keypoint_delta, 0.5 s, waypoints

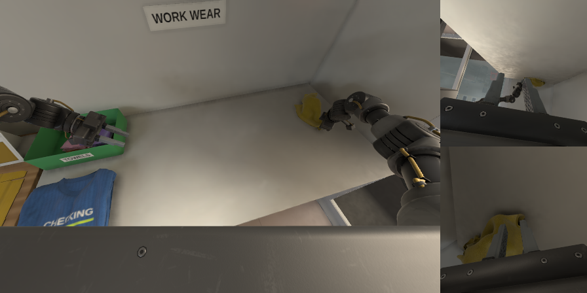R 583 619 569, 27 87 40, -49 49 -73, 24. L -361 436 328, 79 61 0, 0 0 100, 34. Base. Head 0 56. Camera 668, 0 83 56, 100 0 0

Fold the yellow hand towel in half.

R508512512496506494496503493 L500500500 B500500500
